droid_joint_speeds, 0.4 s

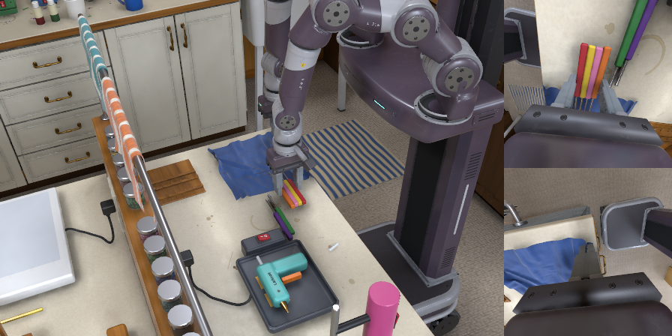R joints -5 20 55 103 -9 2 -77, 326 -167 822, 1 -1 -100, -100 -2 -1, 2. L joints -19 42 22 103 -1 13 -69, 397 71 832, -1 0 -100, 100 1 -1, 43. Torso joints 733. Base. Camera 823 1033 1780, -25 -72 -64, -93 36 -4

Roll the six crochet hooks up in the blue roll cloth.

[-0.01, -0.01, 0.02, -0.01, -0.01, 0.01, 0.01, 0.97, -0.36, 0.15, -0.11, -0.27, 0.01, 0.22, 0.35, 0.58, 0.000, 0.000, 0.000, 0.000]
